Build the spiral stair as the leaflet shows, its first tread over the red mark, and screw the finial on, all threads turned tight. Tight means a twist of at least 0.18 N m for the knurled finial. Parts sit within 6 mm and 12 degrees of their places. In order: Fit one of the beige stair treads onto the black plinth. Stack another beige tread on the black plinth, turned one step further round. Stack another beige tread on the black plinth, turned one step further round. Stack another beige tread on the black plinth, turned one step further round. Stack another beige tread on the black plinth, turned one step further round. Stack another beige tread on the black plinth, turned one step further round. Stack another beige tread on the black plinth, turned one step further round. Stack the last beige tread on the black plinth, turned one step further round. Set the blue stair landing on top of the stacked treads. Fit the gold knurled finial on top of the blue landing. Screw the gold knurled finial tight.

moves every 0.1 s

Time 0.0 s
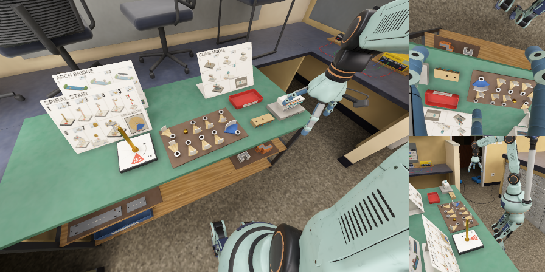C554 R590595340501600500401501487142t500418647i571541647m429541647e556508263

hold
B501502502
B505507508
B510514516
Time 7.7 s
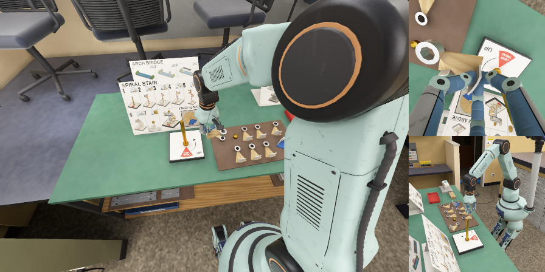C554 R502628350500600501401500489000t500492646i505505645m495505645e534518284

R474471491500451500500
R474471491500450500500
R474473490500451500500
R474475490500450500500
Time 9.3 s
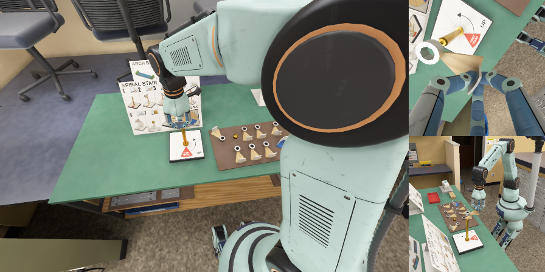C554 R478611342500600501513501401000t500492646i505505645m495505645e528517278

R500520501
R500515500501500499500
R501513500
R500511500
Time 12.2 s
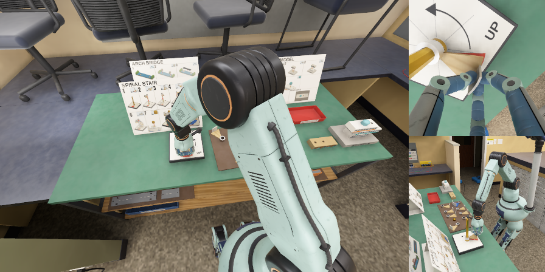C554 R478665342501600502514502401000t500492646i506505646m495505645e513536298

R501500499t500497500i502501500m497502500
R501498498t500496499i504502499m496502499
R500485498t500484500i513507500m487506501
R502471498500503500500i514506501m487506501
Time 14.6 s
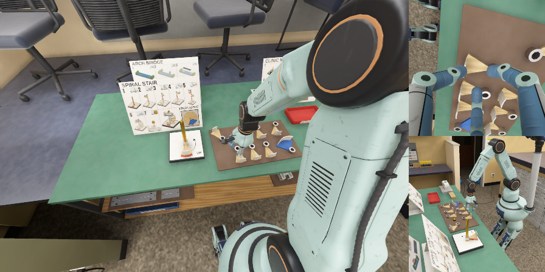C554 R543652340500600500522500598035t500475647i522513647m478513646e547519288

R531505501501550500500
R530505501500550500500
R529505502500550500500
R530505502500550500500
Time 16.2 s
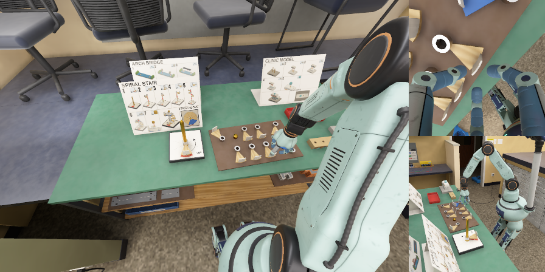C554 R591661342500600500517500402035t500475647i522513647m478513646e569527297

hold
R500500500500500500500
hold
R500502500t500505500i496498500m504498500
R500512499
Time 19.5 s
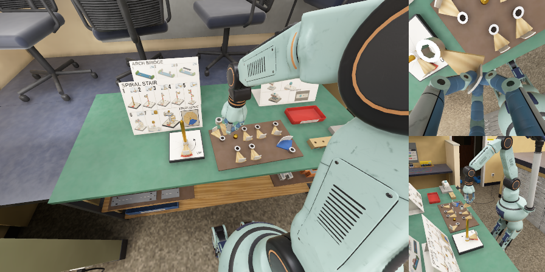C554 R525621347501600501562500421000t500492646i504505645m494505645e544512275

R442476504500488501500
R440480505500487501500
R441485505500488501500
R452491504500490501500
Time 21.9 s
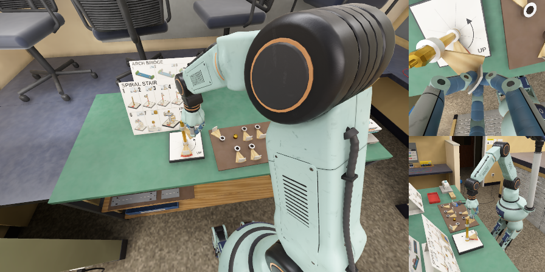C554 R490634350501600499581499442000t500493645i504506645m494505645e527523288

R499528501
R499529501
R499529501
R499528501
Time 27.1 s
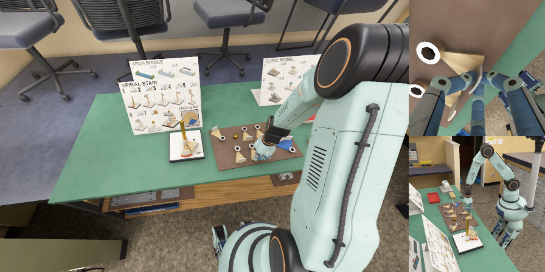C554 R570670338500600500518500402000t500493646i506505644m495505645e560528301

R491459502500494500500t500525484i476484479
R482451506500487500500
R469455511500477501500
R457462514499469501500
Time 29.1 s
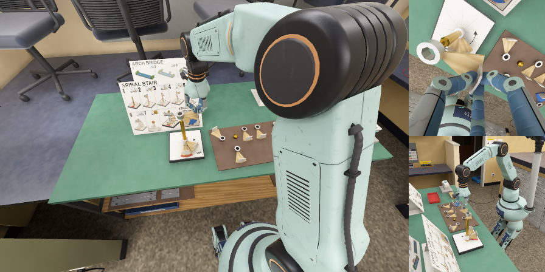C554 R494611364499600499599501516000t500493646i506506644m495506645e531522289

R501500500
hold
hold
R500504500500502500500
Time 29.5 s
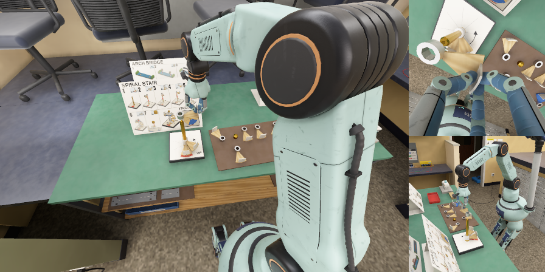C554 R494611364498600499599502515000t500493646i506506644m495506645e531522289

R500508500499505500500
R501509500499505500500
R501508500499504500500
R500509500
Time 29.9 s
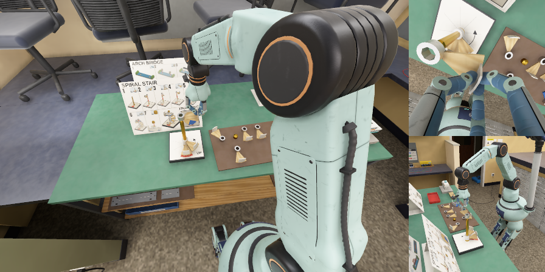C554 R495615364498600498600502509000t500493646i506506644m495506645e531523290

R500511500
R500512500
R500512500
R500511500
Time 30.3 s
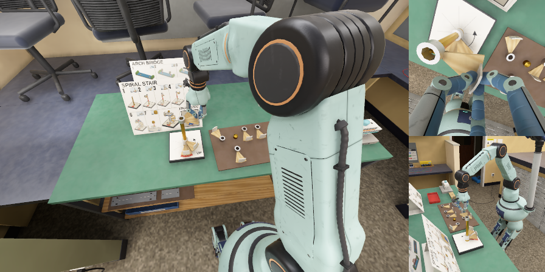C554 R495620364498600498600502509000t500493646i506506644m495506645e530524292

R500510499
R498511500500500499500
R497514500501500498500
R498521500
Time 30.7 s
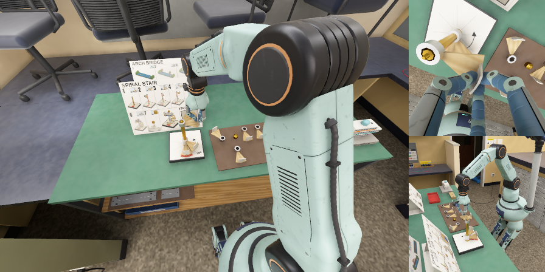C554 R494626364500600499600500509000t500493646i506506644m495506645e529526293

R499527500
R499530500
R499529500
R499530499
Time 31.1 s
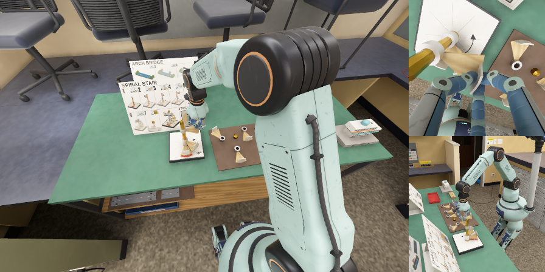C554 R494639363500600498600500509000t500493646i506506644m495506645e527530298

R499530499
R499529500
R499528500
R500523500500500501500
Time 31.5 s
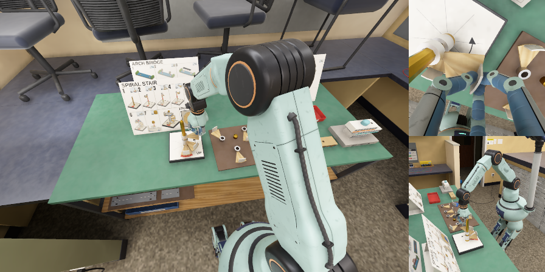C554 R494652363500600498600500509000t500494646i506506644m495506645e524535302

R501516500500500502500
R501508500500500502500
hold
hold
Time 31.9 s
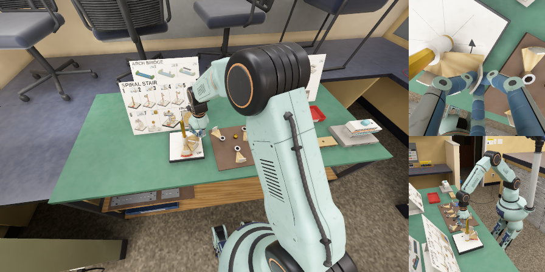C554 R494655363498600498600502509000t500493646i506506644m495506645e524537304

hold
R500500500t500519488i481487485m521485483
Rt500507497i493495496m508495496
R501500500t500499500i501500500m499500500
R502498500t500497500i502501500m498501500
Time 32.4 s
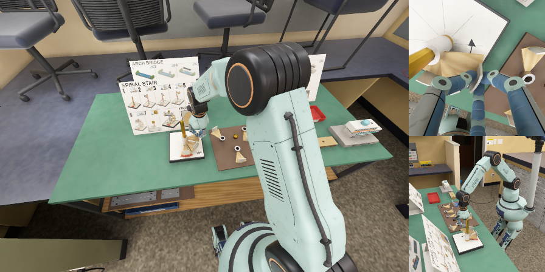C554 R494655363498600498600502509003t500491647i507507645m494507646e525537304

R502486500t500496499i504502499m496502499
R505474500500502500500t500485499i514507501m486507500
R521476502500512500500t500483499i513506502m486506501
R540487503499524499500t500489500m489504501
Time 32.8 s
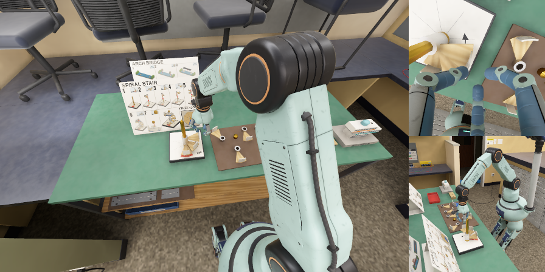C554 R501646364498600499600502496031t500475646i519512646m482512646e528532301

R552501504499531499500
R557511505500535499500i502500500
R559515505500536498500m499500500
R560516504500536498500i501500500m499500500
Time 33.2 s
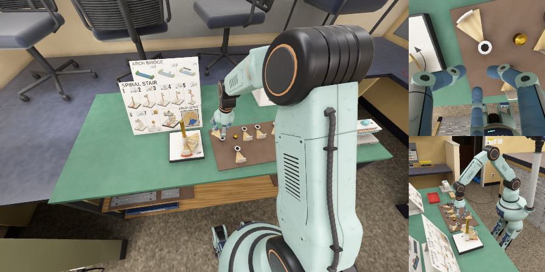C554 R527651366499600499584501445035t500474647i522513647m478513647e539530302

R560516504500537499500
R559515504500537499500
R558515505500536498500
R557515505500535498500
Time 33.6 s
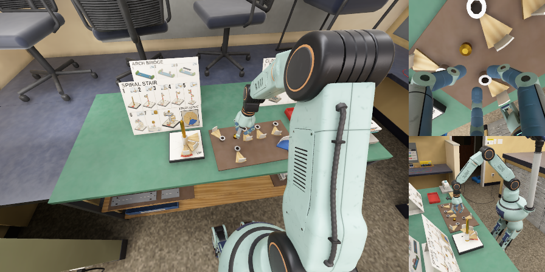C554 R553658367499600499542500409036t500474647i522513647m478513647e550533306

R547513504500528499500
R534509503501520499500
R516504501501510499500
R504501500500503499500
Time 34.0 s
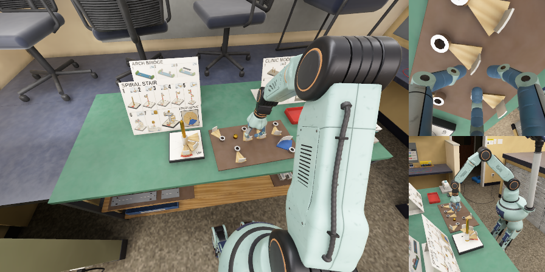C554 R565661368500600500517500401036t500474647i522513647m478513647e557535308

hold
R500500500
R500502500t500505500i496497500m504497500
R500511501
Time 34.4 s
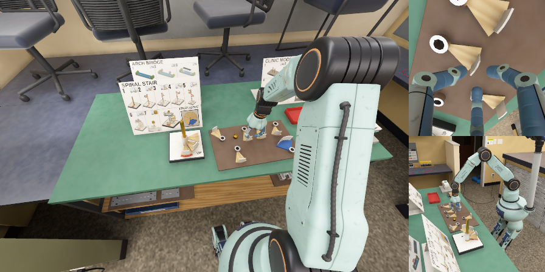C554 R565662368500600500517500401031t500476647i520512647m480512647e557536308

R500521501500499500500t500505500i496497500m504497500
R500525501t500505500i495498500m505497500
R500523501t500505500i495498500
R500514500t500505500i495497500m505498500
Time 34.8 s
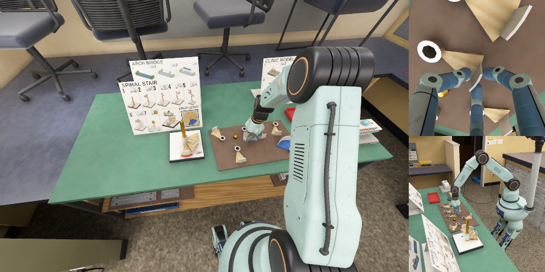C554 R565672369500600500518500402019t500483647i515509647m485509647e557541313

Rt500505500i495497500m505497500
Rt500505500i495497500m505497500
Rt500505500i495497500m505497500
Rt500505500i495497500m505497500
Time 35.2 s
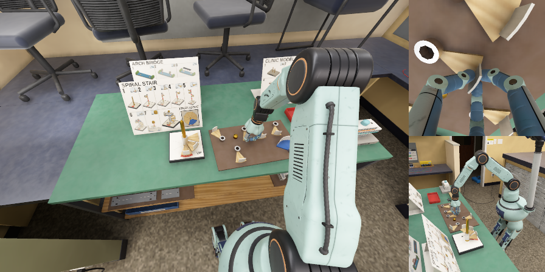C554 R565672369500600500518500402006t500489647i509506647m490506647e557542314

Rt500505500i495497500m505497500
Rt500504498i494496497m506496497
Rt500513491i483489487m517490487
Rt500522485i474483477m526484477
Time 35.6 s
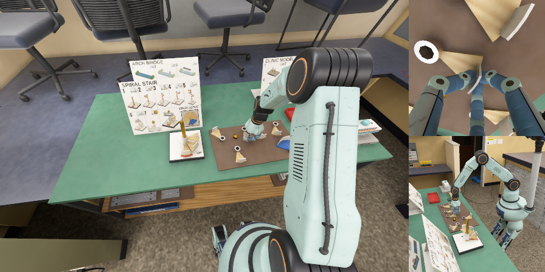C554 R565672369500600500518500402000t500490646i505504646m494504646e557542314

R500498500t500525484i473483475m528483475
R500486500t500524485
R498471501500499500500i473483476
R491457501500493500500
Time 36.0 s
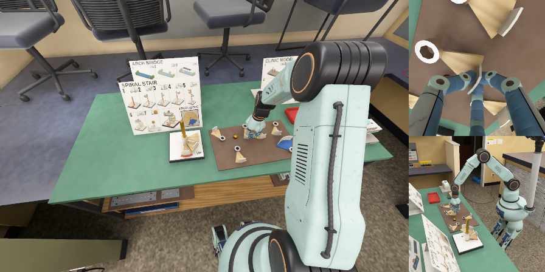C554 R564663369500600500520500402000t500491646i505504645m495504645e557538311

R481450501500484500500
R468453502499473500500
R457460504499464500500
R452462506499459501500
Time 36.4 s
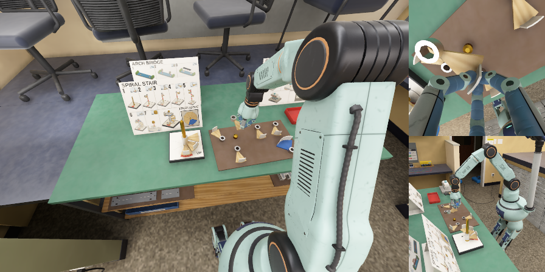C554 R549643370500600500561500421000t500491646i505504645m495504645e550529301

R452463505499459501500
R451463504499459501500
R451462504499459501500
R451462505499459501500
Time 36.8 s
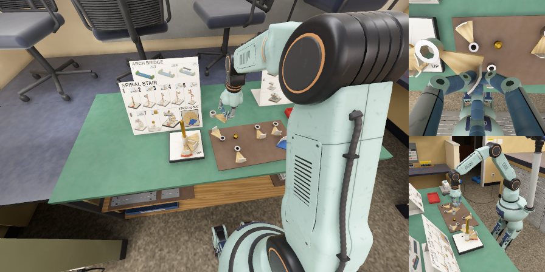C554 R527627372501600498596499472000t500491646i505504645m495504645e542525297

R451463505499459502500
R449465505499457502500
R449469505500457502500
R448479505500456502500
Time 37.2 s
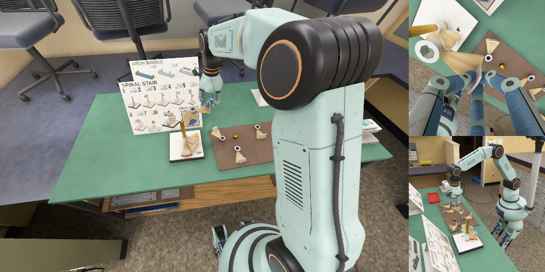C554 R505612375500600498593501536000t500491646i505504645m495504645e534526296

R448489505499456502500
R457497505499464502500
R469503503500474502500
R484503501500486501500
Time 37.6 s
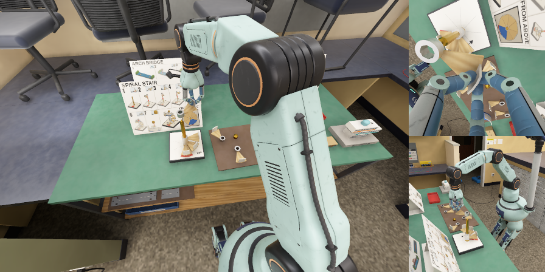C554 R488611376500600497565503576000t500491646i505504645m495504645e526533300

hold
hold
hold
hold
hold
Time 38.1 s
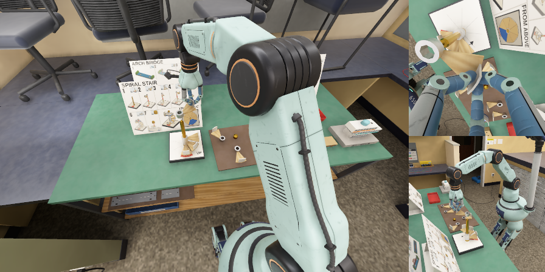C554 R488611376500600497564503577000t500491646i505504645m495504645e525533301

R500507501501497500500
R499514502502495500500
R499516502502496500500
R500514501
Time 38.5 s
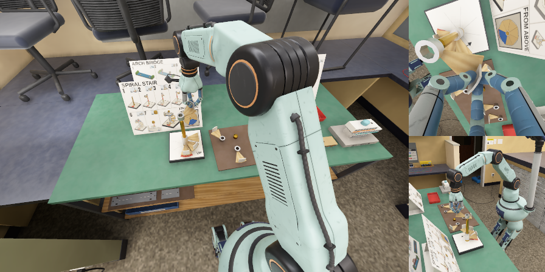C554 R487616377500600499560501580000t500491646i505504645m495504645e525534301

R500512500
R500511500
R500511500
R500510500
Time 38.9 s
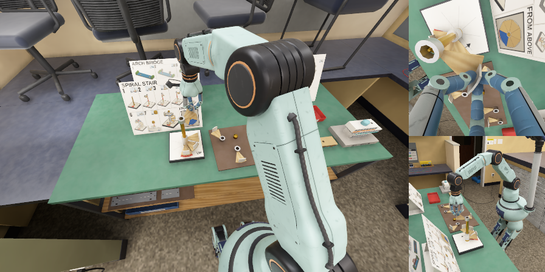C554 R487621377500600499560501580000t500491646i505504645m495504645e524535302

R499511499501500500500
R499514498502500499500
R499522498
R499529498
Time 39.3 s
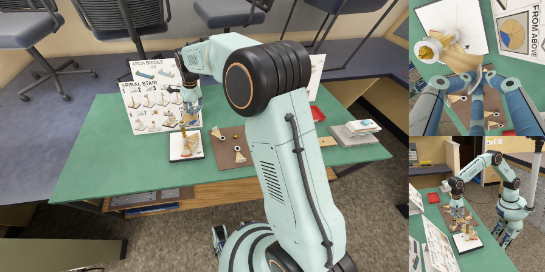C554 R487628377501600501560499580000t500492646i505505645m495504645e523536303

R499532499
R499533499
R499533499
R499531499
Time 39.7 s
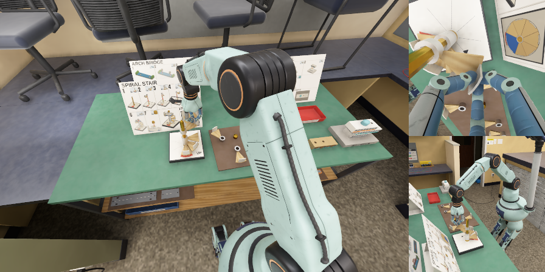C554 R487642376501600501560499580000t500492646i505505645m495505645e521541306

R500525500t500522485
R500516500499500501500
R500508500
R500502500499500501500
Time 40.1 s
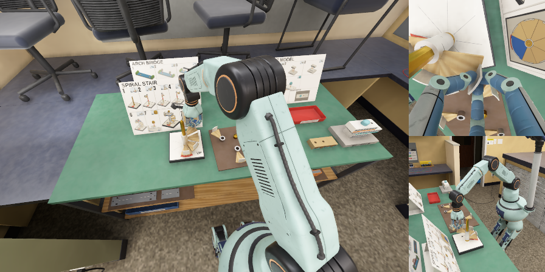C554 R487650377500600499560500580000t500492646i505505645m495504645e520544309

hold
hold
R500500500t500517489i479486483m521487483
R500500501t500506497i492495495m508495495
R501500501t500499500i501501500m499500500
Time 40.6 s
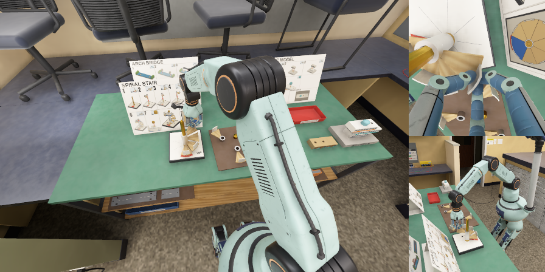C554 R487650377500600499560501580000t500490646i505505646m494505646e521545309

R501498501t500497500i503502500m498502500
R501485501t500496500i504502500m496502500
R504474501500502500500t500484499i514507500m487507500
R521476500500514500500t500483500i514507501m487507501
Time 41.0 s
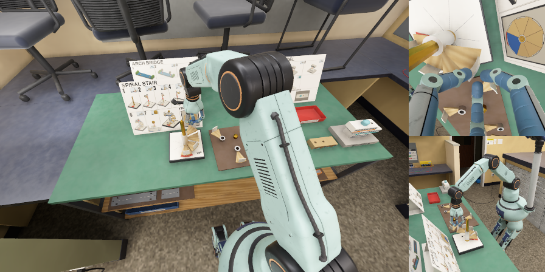C554 R489643377499600499563501577021t500479646i514510646m486509646e522542308

R540487499500527500500t500491500i511505501m489505501
R554499499500536499500
R559509498499540499500
R561514497499541499500i501500500
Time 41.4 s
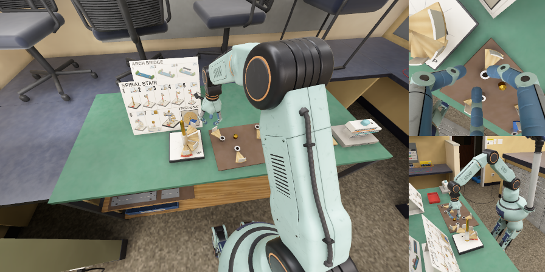C554 R513644376499600499595501533035t500474646i522513647m478513647e532535306

R562515497500542499500
R562514497500542499500
R560514497500541499500
R560514497500541499500
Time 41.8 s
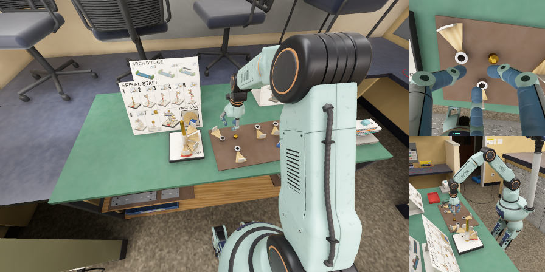C554 R540650375499600500595501469036t500474646i522513647m478513647e544534306

R561514497500541499500
R561515498500542499500
R559514498500541499500
R560514497500541499500
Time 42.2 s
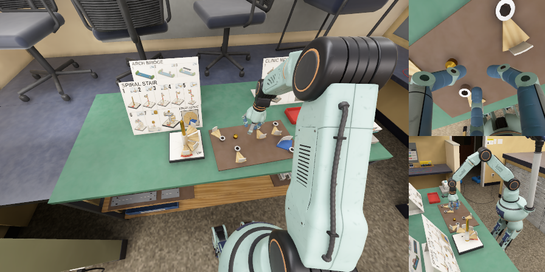C554 R567656373499600500558500418036t500474646i522513647m478513647e556536308

R558513497500539499500
R546511498500531499500
R534508499500523499500
R518505499500513499500
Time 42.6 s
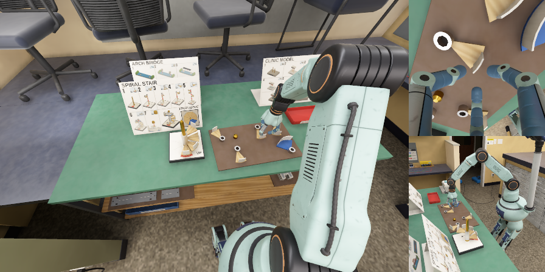C554 R585661372500600500518500402036t500474646i522513647m478513647e566539310

R505501500
hold
hold
R500512500500499500500t500504501i495497500m505497500
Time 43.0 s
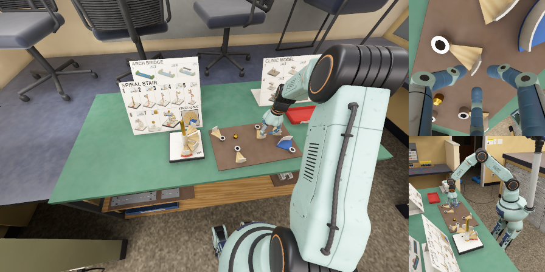C554 R586661373500600500517500401035t500474646i522513647m478513647e567540311

R500523500
R500526500500499500500t500505500i495497500m505497500
R500522500t500506500i495497500m505497500
R500513500t500506500i495497500m505497500
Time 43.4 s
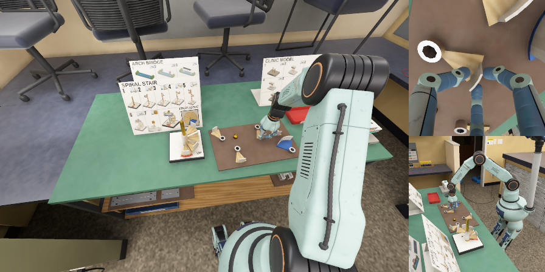C554 R586672372500600500518500402021t500481647i516509647m484509647e568545315

Rt500506500i495497500m505497500
Rt500506500i495497500m505497500
Rt500506500i495497500m505497500
R500500500t500506499i495497499m505497499
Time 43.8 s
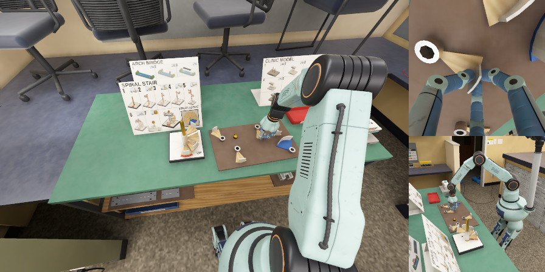C554 R586672372500600500518500402007t500489647i510506647m490506647e568546315

Rt500506499i494497499m506497499
Rt500505498i494496497m506496497
Rt500514492i484489488m516490488
Rt500522485i475484478m525484478
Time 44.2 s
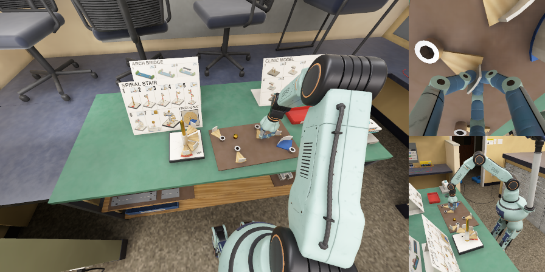C554 R586672372500600500518500402000t500491646i506505646m494505645e568546315

R500498500t500524483i473483475m527483476
R500486500i473483476m525483478
R498471500500499500500t500523485m526483477
R489458500500491500500
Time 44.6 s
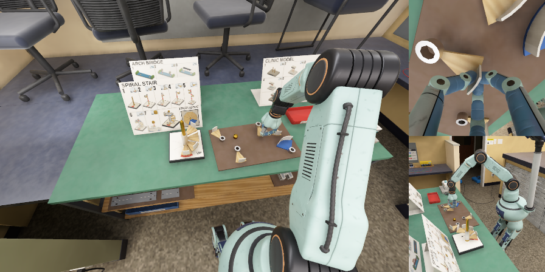C554 R585663372500600500520500402000t500492646i505505645m495505645e567542312

R477452501500482500500
R462458502500470500500
R449466504499460500500
R444470505499456500500
